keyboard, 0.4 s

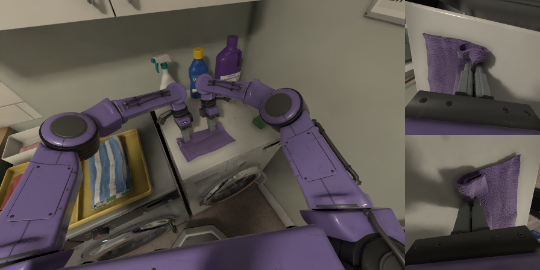R 46 544 470, 14 95 -28, 43 -31 -85, 8. L -75 543 408, 14 95 -27, -43 30 85, 8. Base. Head -8 52. Camera 565, 0 79 61, 100 0 0

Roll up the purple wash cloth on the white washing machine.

R> d1 r7 i3 j2 x1 L> r7 s1 i3 j1 x3
